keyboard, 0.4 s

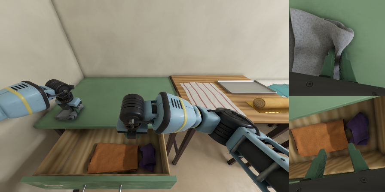R -54 413 238, -9 98 17, 100 9 0, 44. L -443 460 432, -12 97 19, 99 14 -9, 11. Base. Head 0 38. Camera 1322, 0 62 79, 100 0 0

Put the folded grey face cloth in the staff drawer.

L> d1 r45 s6 q1 j4 x5
